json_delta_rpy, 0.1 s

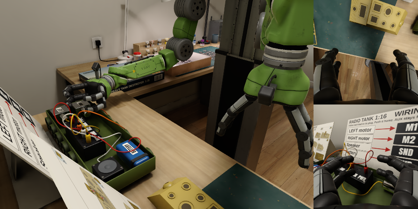R 602 -67 121, 81 59 -1, 59 -81 0, 50, tips 18 -33 134, 18 33 135, -18 33 135, -18 -33 135. L 365 382 168, 0 0 -100, 31 -95 0, 126, tips 18 74 147, 18 -74 147, -18 -74 147, -18 74 147. Base. Camera 721 554 420, -49 -74 -46, -83 55 0

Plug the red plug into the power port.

{"right": {"position": {"x": -13.1, "y": -9.3, "z": 9.5}, "grip": 0.56, "thumb": {"thumb_x": 0.0, "thumb_y": -1.7, "thumb_z": 2.6}, "index": {"index_x": 0.0, "index_y": 0.8, "index_z": 1.2}}, "left": {"position": {"x": -0.3, "y": 0.0, "z": 0.1}}}
